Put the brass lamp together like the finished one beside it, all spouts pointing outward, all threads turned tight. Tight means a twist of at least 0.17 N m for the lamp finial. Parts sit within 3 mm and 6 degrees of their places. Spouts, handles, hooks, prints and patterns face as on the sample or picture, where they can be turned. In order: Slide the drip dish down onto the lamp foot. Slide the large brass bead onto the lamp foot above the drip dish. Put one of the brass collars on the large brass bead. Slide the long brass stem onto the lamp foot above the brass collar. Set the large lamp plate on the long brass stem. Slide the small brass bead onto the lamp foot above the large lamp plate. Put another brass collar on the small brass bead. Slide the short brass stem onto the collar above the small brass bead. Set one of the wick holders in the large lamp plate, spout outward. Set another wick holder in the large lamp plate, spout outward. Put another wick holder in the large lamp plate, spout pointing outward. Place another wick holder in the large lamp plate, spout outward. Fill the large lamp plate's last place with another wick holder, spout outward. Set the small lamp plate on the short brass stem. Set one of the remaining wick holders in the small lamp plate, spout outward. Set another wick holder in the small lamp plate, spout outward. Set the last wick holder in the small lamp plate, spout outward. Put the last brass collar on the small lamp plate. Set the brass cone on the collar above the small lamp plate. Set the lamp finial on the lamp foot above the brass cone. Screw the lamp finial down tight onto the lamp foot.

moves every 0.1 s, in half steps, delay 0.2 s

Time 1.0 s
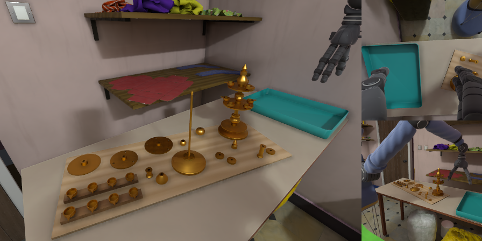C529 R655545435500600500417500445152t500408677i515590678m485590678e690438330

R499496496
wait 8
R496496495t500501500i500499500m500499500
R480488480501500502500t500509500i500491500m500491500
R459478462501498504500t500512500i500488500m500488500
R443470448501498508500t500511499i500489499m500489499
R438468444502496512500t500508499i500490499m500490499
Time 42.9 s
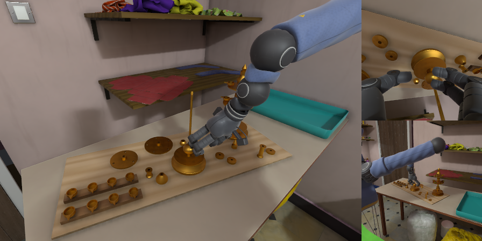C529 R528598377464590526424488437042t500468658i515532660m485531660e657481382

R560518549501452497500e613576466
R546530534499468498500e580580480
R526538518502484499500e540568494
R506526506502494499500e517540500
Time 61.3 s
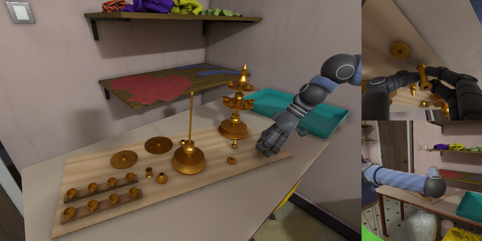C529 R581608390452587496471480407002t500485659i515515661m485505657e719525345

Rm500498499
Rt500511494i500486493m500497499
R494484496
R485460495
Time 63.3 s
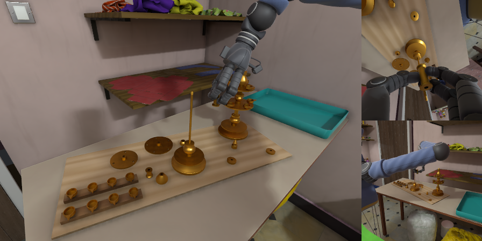C529 R525551381457588479506479402001t500486659i515516661m485503658e668479376

R445442488500496500500e450468507
R456470490e462484507
R471492491e479496505
R487498494
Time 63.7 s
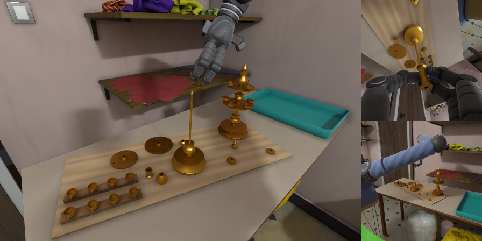C529 R512537379458588477511480403001t500486659i515516661m485503658e655470378

hold
hold
hold
R502506499
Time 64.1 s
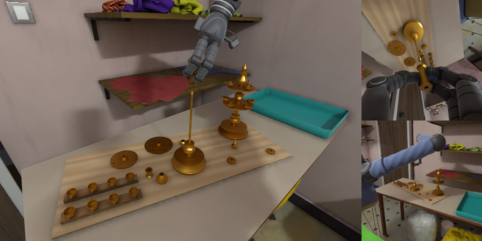C529 R509537379458588477511480403001t500486659i515516661m485503658e654470378

R504516501
R504518499
R501516497
R496514495
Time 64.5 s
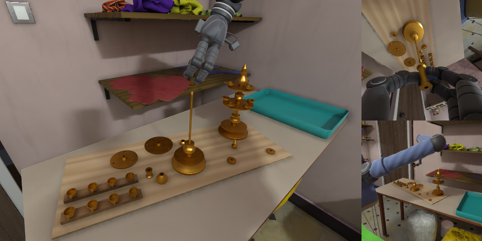C529 R510540379458588477511480403001t500486659i515516661m485503658e655472379

R494510494
R494506494
R499504496
R501502497
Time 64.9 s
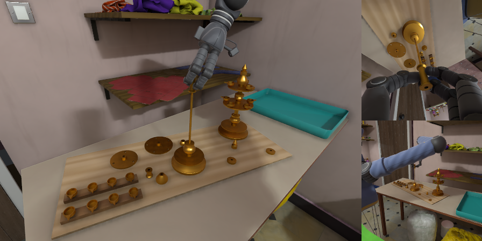C529 R509543379458588477511480403001t500486659i515516661m485503658e654473379

R499502498
R499500496
hold
hold
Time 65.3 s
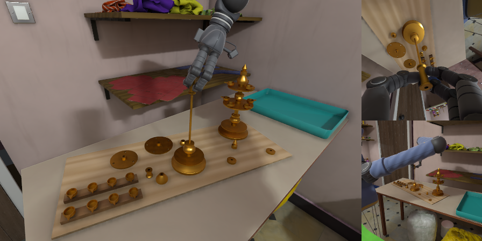C529 R509544379458588477511480403001t500486659i515516661m485503658e654474380

hold
R499522498
R499548498e505522509
R499568498e504530511
R499574498e505538513
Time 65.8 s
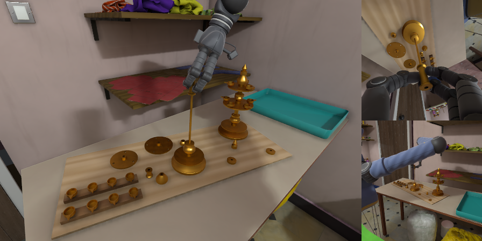C529 R509548379458588477511480403001t500486659i515516661m485503658e654476381

R501582497t500508495m500501500e503542514
R499582496t500507496i500486492e501542515
R499582496e501542515
R501580497e500540513
